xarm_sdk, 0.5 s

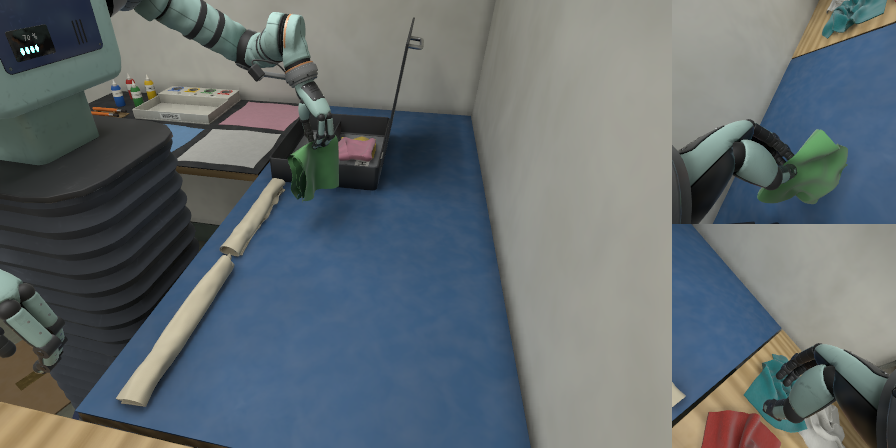R 349 -389 243, 0 0 -100, 100 9 0, 29, tips 12 19 105, 18 60 105, 3 60 105. L 428 185 199, -11 6 -99, -89 44 13, 1, tips 12 -34 103, 18 -48 105, 3 -49 104. Base. Camera 662 -528 527, -21 79 -58, 97 25 0
right.set_servo_cartesian([349.0, -389.1, 242.9, 180.0, -0.3, 95.2])
right.set_gripper_position(307)
right.move_thumb(12.4, 18.6, 104.6)
right.move_index(17.9, 60.2, 105.4)
right.move_middle(3.4, 60.5, 105.0)
left.set_servo_cartesian([428.0, 185.1, 199.0, 172.7, 0.1, -116.6])
left.set_gripper_position(15)
left.move_thumb(11.6, -34.3, 102.7)
left.move_index(18.2, -47.8, 104.6)
left.move_middle(3.2, -48.9, 104.2)
base.move(0.0, 0.0, 0.0)

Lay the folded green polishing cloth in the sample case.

right.set_servo_cartesian([349.0, -389.3, 242.9, 180.0, -0.2, 95.2])
right.set_gripper_position(308)
right.move_thumb(12.5, 18.4, 104.6)
left.set_servo_cartesian([425.7, 225.1, 205.2, 172.0, -0.1, -97.1])
left.set_gripper_position(0)
left.move_thumb(14.3, -42.2, 99.8)
left.move_index(17.1, -42.5, 102.3)
left.move_middle(3.4, -46.2, 103.1)
